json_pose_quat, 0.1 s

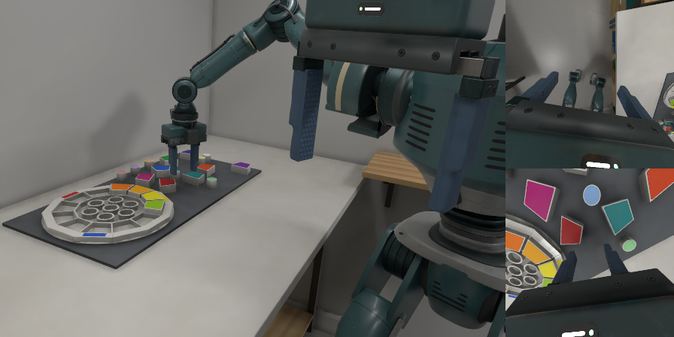R 168 -656 855, 1 1 -100, -100 3 -1, 51. L 478 51 1126, 0 0 -100, 0 -100 0, 110. Base. Camera 734 198 1215, -66 -68 -32, -73 67 7
{"right": {"position": [0.168, -0.656, 0.855], "rotation": [0.008, -0.698, 0.717, 0.000], "gripper": 0.051}, "left": {"position": [0.478, 0.051, 1.126], "rotation": [0.001, 1.000, 0.000, 0.000], "gripper": 0.110}, "base": [0.000, 0.000, 0.000]}

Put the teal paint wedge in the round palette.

{"right": {"position": [0.120, -0.685, 0.849], "rotation": [0.004, -0.774, 0.633, 0.004]}, "left": {"rotation": [0.000, 1.000, 0.000, 0.000]}}
